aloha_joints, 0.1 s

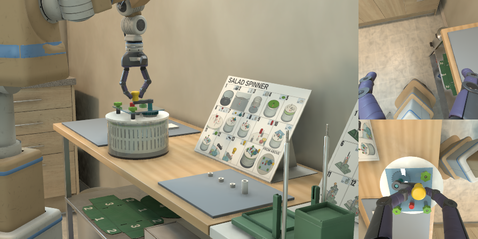R joints 110 31 -123 104 -64 11 23, 391 -263 217, 0 0 -100, -74 67 0, 20, tips 0 -19 146, 0 18 147. L joints 115 17 -126 116 -75 -9 -44, 419 272 251, 34 31 -89, 67 -74 0, 126, tips 0 95 133, 0 -94 134. Torso joints 634. Base. Camera -1197 -1069 500, 91 37 -21, 37 -93 -1
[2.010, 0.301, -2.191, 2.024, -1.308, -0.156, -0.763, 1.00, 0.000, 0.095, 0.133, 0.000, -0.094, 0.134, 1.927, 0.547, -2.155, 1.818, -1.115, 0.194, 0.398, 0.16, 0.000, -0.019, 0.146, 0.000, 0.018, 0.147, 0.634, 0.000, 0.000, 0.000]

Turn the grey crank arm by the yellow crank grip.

[2.010, 0.301, -2.191, 2.023, -1.308, -0.156, -0.763, 1.00, 0.000, 0.095, 0.133, 0.000, -0.095, 0.133, 1.927, 0.547, -2.155, 1.818, -1.115, 0.194, 0.398, 0.02, 0.000, -0.006, 0.140, 0.000, -0.004, 0.137, 0.634, 0.000, 0.000, 0.000]
